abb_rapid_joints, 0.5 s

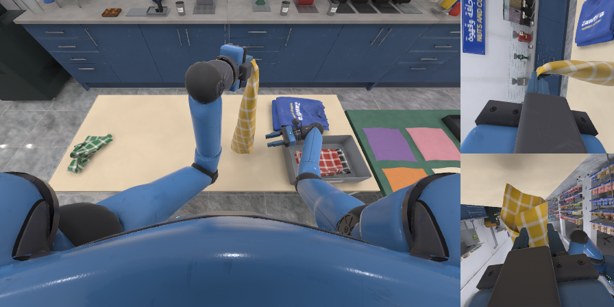R joints 23 26 61 69 -115 78, 529 -200 188, -8 95 -30, -100 -8 -1, 40. L joints -30 36 136 -2 -99 -87, 550 -48 590, 84 -45 -30, -29 10 -95, 3. Torso joints 756. Base. Head 0 62. Camera 95 0 863, 47 0 -88, 0 -100 0
T_ROB_R: MoveAbsJ [22.9,25.6,61.3,69.4,-115.0,77.6], vmax, fine, tool0;
T_ROB_R: g_MoveTo 40.0;
T_ROB_L: MoveAbsJ [-30.1,36.2,135.6,-2.0,-99.4,-86.7], vmax, fine, tool0;
T_ROB_L: g_MoveTo 2.9;
Set_torso [756.0];
Set_base [0.0,0.0,0.0];
Set_head [0.1,62.0];

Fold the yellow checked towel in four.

T_ROB_L: g_MoveTo 4.2;
Set_base [0.0,-0.1,0.0];
